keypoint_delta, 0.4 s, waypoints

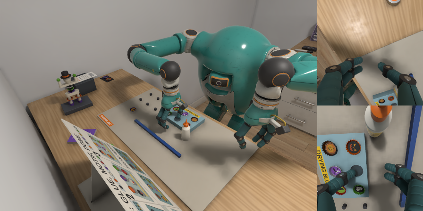R 30 523 599, 2 100 0, -75 2 -66, 63, tips 0 -41 139, 12 39 140, -12 39 140. L 260 440 390, 0 100 0, -97 0 -25, 34, tips 0 26 146, 12 -25 147, -12 -25 147. Base. Camera 557, -3 59 81, 100 5 0

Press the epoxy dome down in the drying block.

R499501498495500497501498504t500503500i500500500m500500499 L500500500495500498504500501t500500500i500500500m500501500 B500500500
